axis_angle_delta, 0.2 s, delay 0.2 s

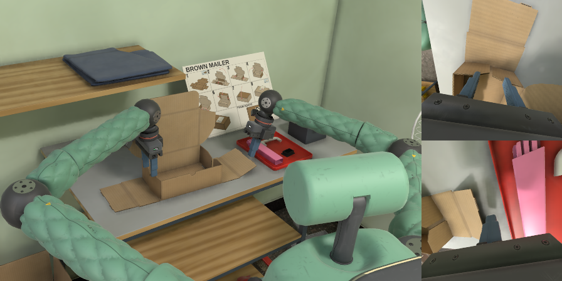R 920 -266 35, -4 29 -96, 15 -95 -29, 0. L 860 145 83, 3 -5 -100, 99 16 2, 51. Base. Camera -506 530 972, 80 -35 -48, -38 -93 5

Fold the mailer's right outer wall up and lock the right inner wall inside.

right position: 0.0 0.2 -1.8; rotation: 0.98 0.21 -0.01 2.0
left position: 0.1 0.1 -1.0; rotation: 0.28 0.86 0.43 0.4; gripper: 5.2
base: 0.0 0.0 -0.1
